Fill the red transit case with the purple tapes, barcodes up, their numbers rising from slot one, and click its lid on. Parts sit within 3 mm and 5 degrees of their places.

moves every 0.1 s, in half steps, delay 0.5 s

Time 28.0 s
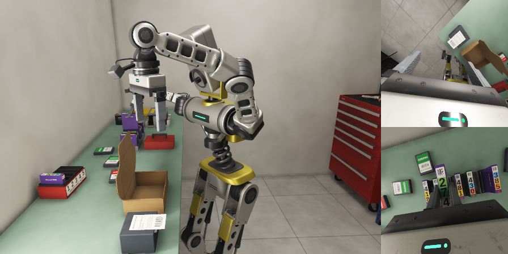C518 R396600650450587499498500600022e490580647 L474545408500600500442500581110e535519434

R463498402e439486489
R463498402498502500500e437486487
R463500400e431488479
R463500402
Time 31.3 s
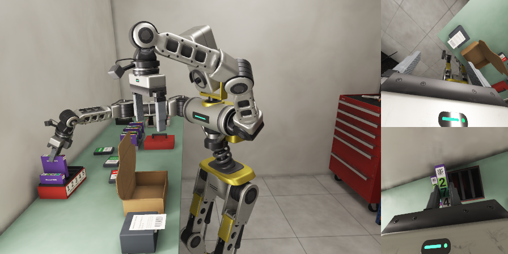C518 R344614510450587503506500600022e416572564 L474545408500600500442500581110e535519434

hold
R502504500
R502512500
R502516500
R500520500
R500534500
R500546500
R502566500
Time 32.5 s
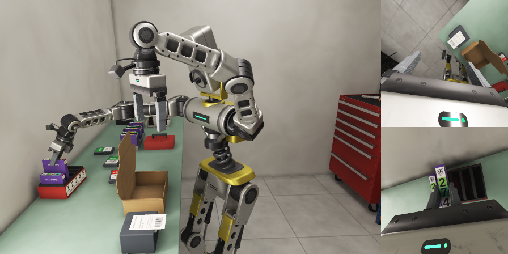C518 R344621510449586503506500600022e416575565 L474545408500600500442500581110e535519434

R502536502502500498500
hold
hold
R500518500
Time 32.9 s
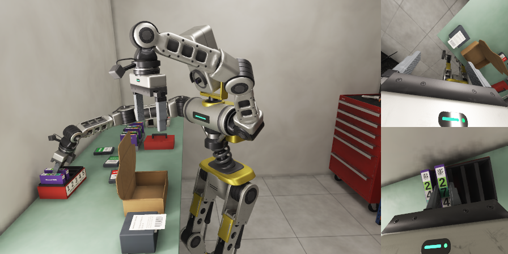C518 R344633510449586502506501600022e417581564 L474545408500600500442500581110e535519434

R500502500504500498510
R500500500504500498505
R500494500
R502468500
R502440504
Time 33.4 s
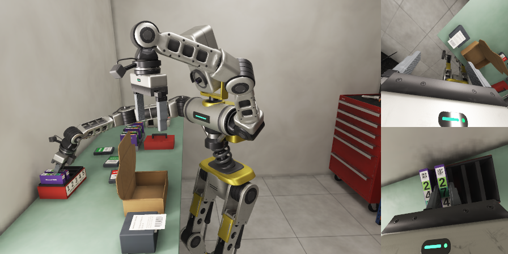C518 R344633510449586502506502600022e417581564 L475545408500600500442500581110e535519434

R507426524
R512430547500500500508
R519458575
R526488595500498500500
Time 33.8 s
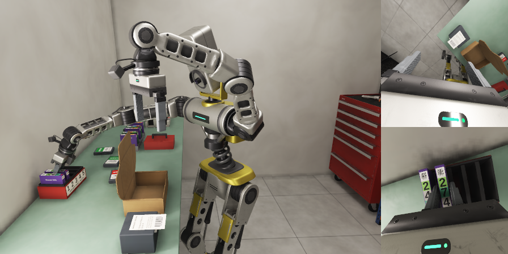C518 R344631510450587503506500600027e417579564 L474545408500600500442500581110e535519434

R527500603
R529502603e523492605
R529502601e530494597
R529500601500498498500e538498594
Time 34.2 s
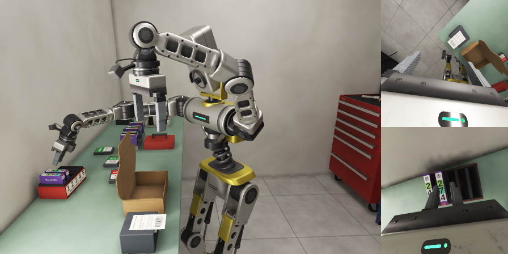C518 R346617517450586503506500600035e416574577 L474545408500600500442500581110e535519434

R529500601
R527502601
R527502601
R529500601500498500500
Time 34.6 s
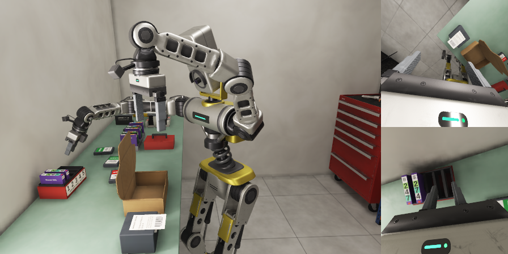C518 R352616539449586503505500600035e421573600 L474545408500600500442500581110e535519434

R529500601
R527500601
R527500601
R529500601500498498500
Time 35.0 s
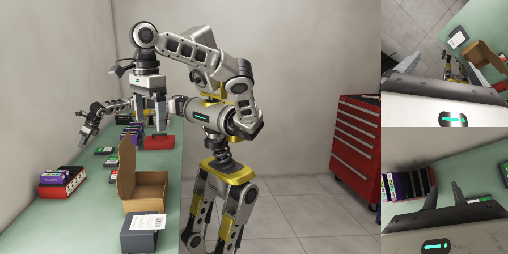C518 R359616561450587502504500600035e432573619 L474545408500600500442500581110e535519434

R529500601e570498545
R529500601
R527500601
R527500601502498500500
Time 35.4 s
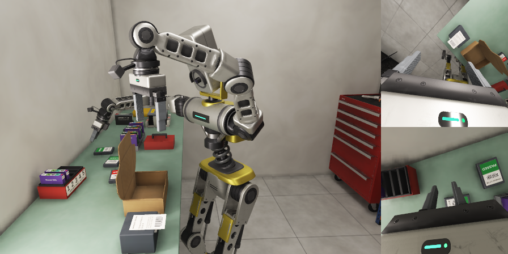C518 R365616584450586501503500600035e447571634 L474545408500600500442500581110e535519434

R529500601
R529500601e559504517
R527500601e551508512
R527500601500498500500e548508510
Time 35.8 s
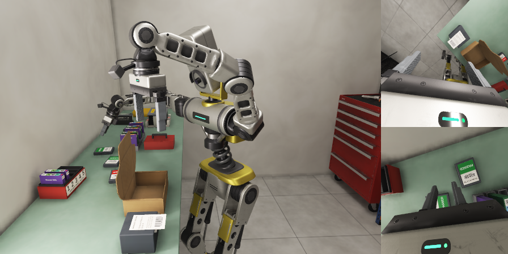C518 R371616606450587501502500600035e463570642 L474545408500600500442500581110e535519434

R529498601e538504506
R529498601e532506505
R529500601e524510503
R527500601
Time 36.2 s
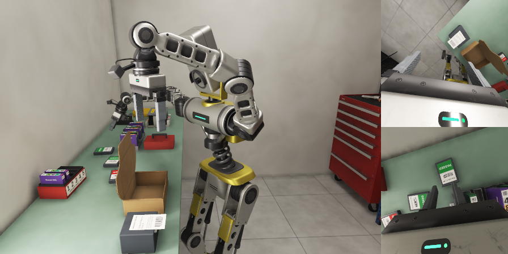C518 R377616628450587501501500600035e476570646 L474545408500600500442500581110e535519434

R527500601500498500500
R529500601
R529500601
R527500601502498500500
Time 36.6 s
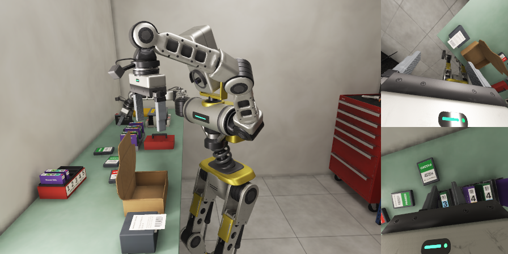C518 R383615651450587500500500600035e484572647 L474545408500600500442500581110e535519434

R527506601e466512496
R524514595
R517530565
R510540534
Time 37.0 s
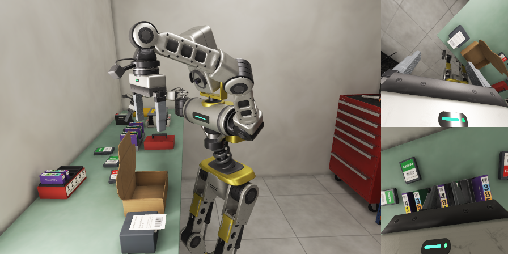C518 R390615673450587499499501600035e484573647 L474545408500600500442500581110e535519434

R505530514
hold
R500502500
hold
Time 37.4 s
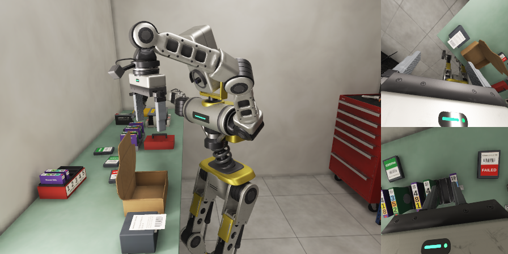C518 R395618694450587499498500600035e476575646 L474545408500600500442500581110e535519434

hold
hold
hold
R500520500
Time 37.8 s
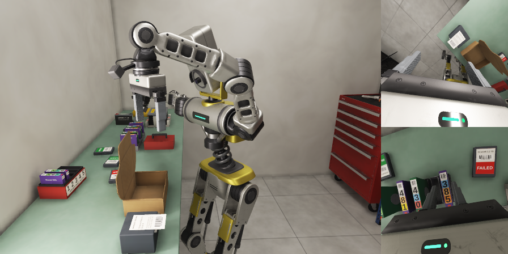C518 R396623697450587499498500600035e475577646 L474545408500600500442500581110e535519434

R502542502
R500548502
R500540500
R500522500
hold
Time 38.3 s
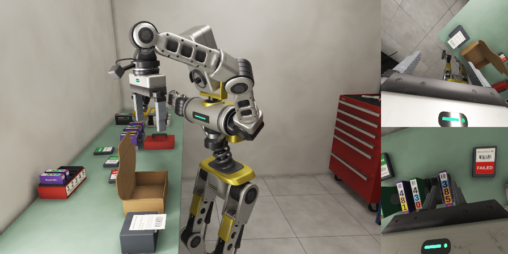C518 R396624696450587500498500600035e474577646 L474545408500600500442500581110e535519434

R500500500
R500500500500498500478
hold
hold
